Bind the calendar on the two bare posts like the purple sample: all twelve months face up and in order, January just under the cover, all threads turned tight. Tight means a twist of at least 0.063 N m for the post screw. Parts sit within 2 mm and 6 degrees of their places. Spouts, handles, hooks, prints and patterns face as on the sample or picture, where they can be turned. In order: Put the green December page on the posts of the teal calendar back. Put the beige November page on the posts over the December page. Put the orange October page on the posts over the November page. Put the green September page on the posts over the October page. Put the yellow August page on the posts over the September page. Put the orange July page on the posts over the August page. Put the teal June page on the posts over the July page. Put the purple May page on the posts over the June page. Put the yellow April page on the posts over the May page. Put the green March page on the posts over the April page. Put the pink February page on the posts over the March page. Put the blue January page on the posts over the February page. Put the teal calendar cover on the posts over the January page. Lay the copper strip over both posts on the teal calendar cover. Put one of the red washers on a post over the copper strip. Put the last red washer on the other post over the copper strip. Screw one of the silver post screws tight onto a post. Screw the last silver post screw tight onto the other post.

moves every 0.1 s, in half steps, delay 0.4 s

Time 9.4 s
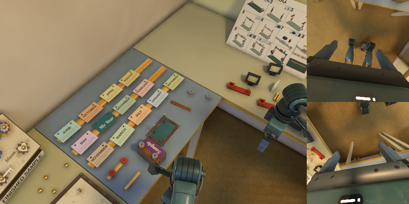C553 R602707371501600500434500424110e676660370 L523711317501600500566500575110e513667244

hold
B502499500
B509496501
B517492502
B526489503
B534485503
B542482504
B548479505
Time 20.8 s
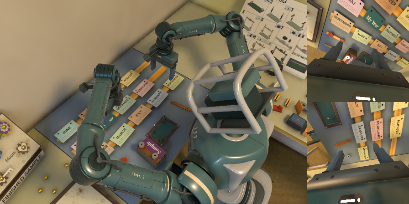C553 R512723457500600500420500560079e580679487 L465722400500600499524500597079e463671325

R418562481 L469580458500420500500e482548463
R421560482501500502500 L477564470500436500500e484548472
R430558483 L487544482500456500500e488536484
R446552485 L494524492500476500500
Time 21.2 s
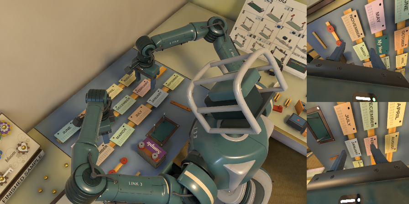C553 R495736452501600500420501560068e563683481 L458740389500600500461500592068e462675315

R466538491
R485520496
hold
R500500500 L500500500
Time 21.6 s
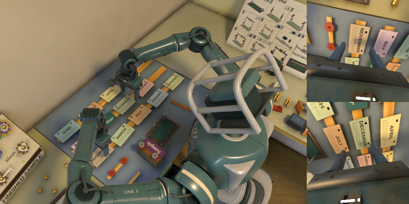C553 R478749448501600500420500560068e547690474 L453754383501600500422501563068e458685309

hold
R500502500
R500518503
R500536503500502500500
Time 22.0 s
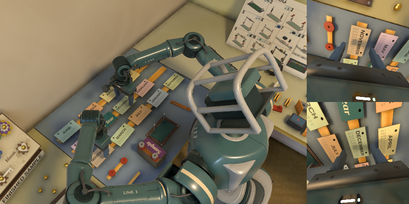C553 R473754447500600500420500560068e543693471 L453755382500600500420500560068e458685309

R500544503
R500540503
R498524501
hold
hold
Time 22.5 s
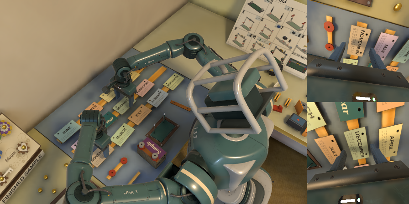C553 R473758447500600500421500561068e543695471 L453755382500600500420500560068e458685309

R500500500
R500500500500500500491
hold
hold
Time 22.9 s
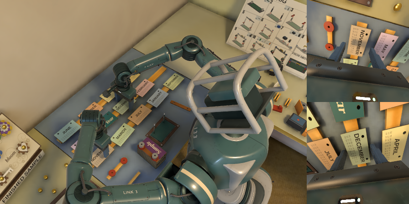C553 R473764447500600500421500561068e543698472 L453755382500600500420500561068e458685309

R500500500500500500497
hold
hold
R506484495
R517466490
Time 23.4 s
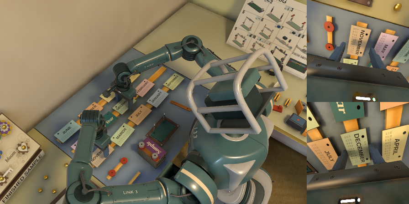C553 R473764447500600500421500561060e543698472 L453755382500600500420500561068e458685309

R540454477
R561456464
R574460455
R578462451
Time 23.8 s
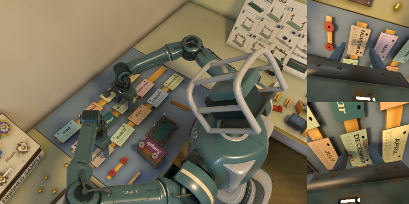C553 R473763447500600500421500561057e543697472 L453755382500600500420500561068e458685309

R580462453e540462513
R581464451
R580466450
R580468450
